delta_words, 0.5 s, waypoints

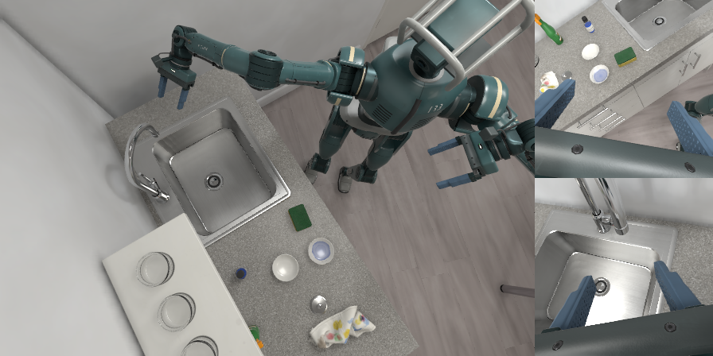R -315 892 499, -38 71 -59, -84 -1 54, 70. L 476 758 224, -71 68 -17, 15 39 91, 110. Camera 2082, 1 97 25, 100 -1 0

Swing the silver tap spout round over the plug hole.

R left 58 down 30 near 70 tipaway 1 ccw 5 tipright 1 L right 0
